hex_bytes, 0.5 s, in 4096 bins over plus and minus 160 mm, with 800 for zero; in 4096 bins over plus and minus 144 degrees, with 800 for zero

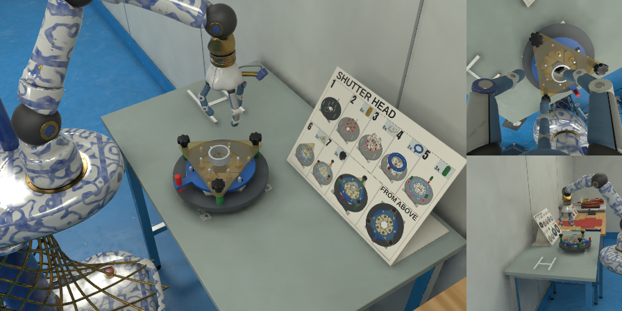R -48 780 986, 1 100 0, -60 1 -80, 71, tips 0 -44 147, 37 22 147, -37 22 147. Base. Camera 994, -3 69 73, 100 4 0

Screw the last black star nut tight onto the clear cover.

521AF869F8008008006F7800800800800800800800800800800800800
